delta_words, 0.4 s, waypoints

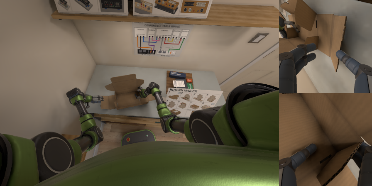R -33 867 466, -64 63 43, 27 -34 90, 54, tips 0 -28 143, 12 44 146, -12 44 147. L -365 808 349, 69 69 20, -69 72 -10, 42, tips 0 31 145, 12 -28 147, -12 -28 146. Base. Camera 892, 0 88 47, 100 0 0

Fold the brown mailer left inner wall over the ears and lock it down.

R left 1 down 11 near 3 tipright 1 open 4t500491502i500494500m500494500 L right 26 up 7 away 6 tipright 2 close 12t500489499i500500500m500500500 B500500500
